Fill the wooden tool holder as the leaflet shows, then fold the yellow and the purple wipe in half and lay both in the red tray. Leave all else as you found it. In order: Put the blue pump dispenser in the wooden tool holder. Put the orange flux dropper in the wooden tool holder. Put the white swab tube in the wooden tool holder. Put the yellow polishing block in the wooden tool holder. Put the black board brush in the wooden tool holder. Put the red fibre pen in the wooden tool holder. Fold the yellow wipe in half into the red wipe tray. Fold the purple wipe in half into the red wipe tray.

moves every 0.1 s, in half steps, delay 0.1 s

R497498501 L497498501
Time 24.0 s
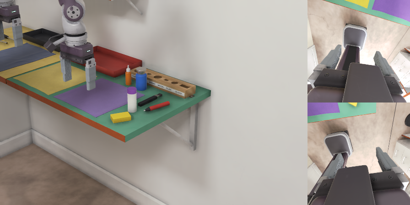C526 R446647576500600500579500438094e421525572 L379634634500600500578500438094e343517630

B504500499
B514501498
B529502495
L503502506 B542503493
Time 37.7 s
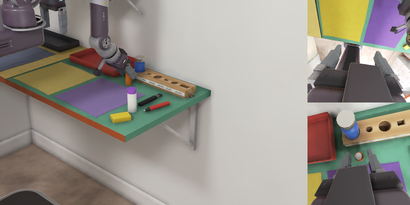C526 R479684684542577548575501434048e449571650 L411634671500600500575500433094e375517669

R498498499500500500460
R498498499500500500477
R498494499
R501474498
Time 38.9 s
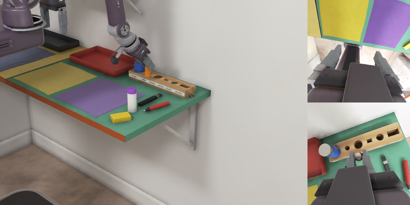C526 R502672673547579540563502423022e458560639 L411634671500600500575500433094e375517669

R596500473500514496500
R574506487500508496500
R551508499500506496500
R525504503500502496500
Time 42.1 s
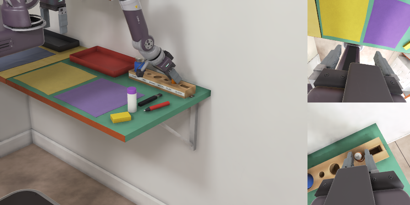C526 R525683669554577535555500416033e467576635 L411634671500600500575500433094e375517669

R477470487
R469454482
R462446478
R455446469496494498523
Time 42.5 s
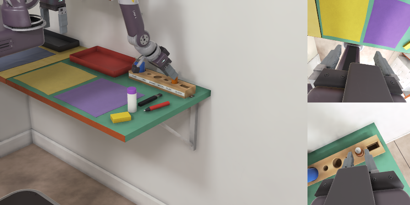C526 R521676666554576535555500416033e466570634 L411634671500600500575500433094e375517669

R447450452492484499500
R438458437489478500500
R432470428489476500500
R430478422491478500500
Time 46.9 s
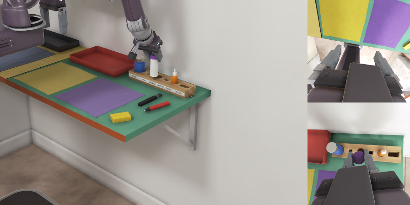C526 R505664678528578557589502454031e465555633 L411634671500600500575500433094e376517669

R514502526
hold
hold
hold
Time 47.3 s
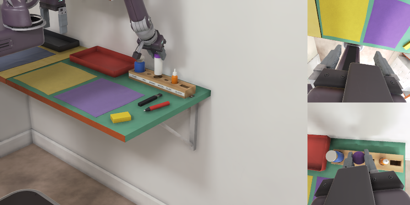C526 R509665685529576558589500455031e465559636 L411634671500600500575500433094e375517669

R498500499
R496504498
R495506498
R495508498
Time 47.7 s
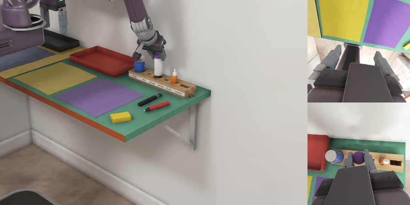C526 R509666685529576558589500455031e465559636 L411634671500600500575500433094e376517669

R496510500
R496510500
R496508500
R498508499
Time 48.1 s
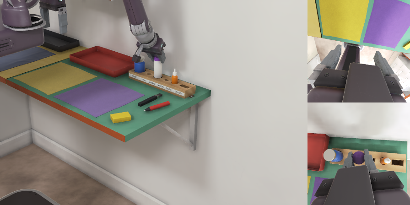C526 R508668684529576558589500455031e466561637 L411634671500600500575500433094e375517669

R498510499
R496510498
R496508498
R498508499
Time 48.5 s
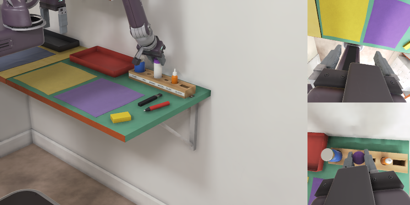C526 R508671684529576558589500455031e466564637 L411634671500600500575500433094e375517669

R498510499
R496510498
R496508498
R496508498
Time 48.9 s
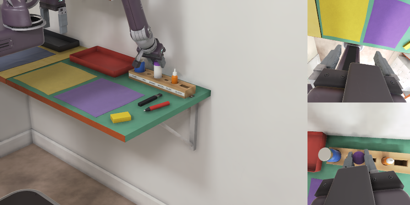C526 R508674684529576558589500455031e467566637 L411634671500600500575500433094e375517669

R496508498
hold
hold
R498502499
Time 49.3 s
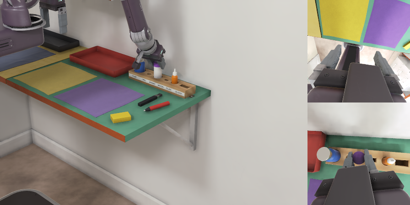C526 R508675684529576558589500455031e467567637 L411634671500600500575500433094e376517669

hold
R498498499500500500500
hold
hold
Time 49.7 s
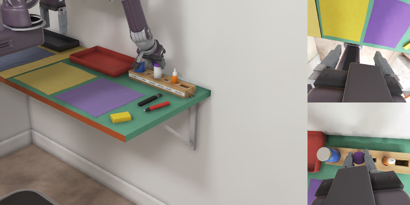C526 R509675684529576558589501455031e467568637 L411634671500600500575500433094e376517669

hold
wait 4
R498498499500500500510
hold
R498496499
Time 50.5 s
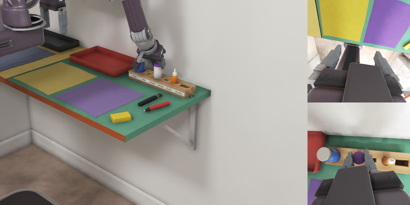C526 R509675684529576558589501455041e467567637 L411634671500600500575500433094e376517669

R492484490498500499500
R482468477
R478452466496502498500
R479442458495504498500
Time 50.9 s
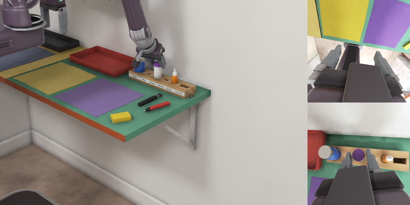C526 R507672682529576558589500455041e466564636 L411634671500600500575500433094e376517669

R482438448487510494500
R482438437479516493521
R483448431472520494500
R485462427469520497500
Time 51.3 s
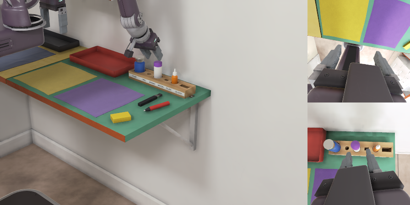C526 R504661673535579551587494450041e460549631 L411634671500600500575500433094e376517669

R485478427470522504500
R485488425472522509500
R481496430477522518500
R480502436484520526500
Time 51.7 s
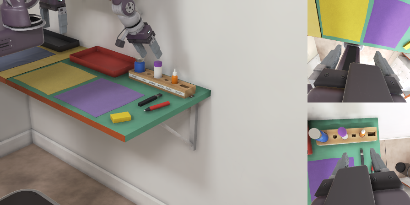C526 R502654655541588525577481439062e452541628 L411634671500600500575500433094e376517669

R481506441487520529500e522488486 Le498500499
R482510442488522532500e538490489 Le496500498
R482512442490522533500e537498486 Le496500498
R482516443491520531500
